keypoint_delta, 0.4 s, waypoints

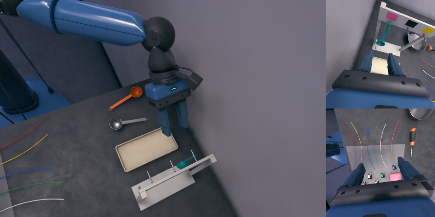R -349 436 17, 18 98 -3, 57 -13 -81, 94. L 106 516 199, 29 72 -62, -86 -8 -50, 42. Base. Camera 682, 13 89 43, 99 -15 0

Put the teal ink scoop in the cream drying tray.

R500500500 L513522481508478481521467478 B500500500
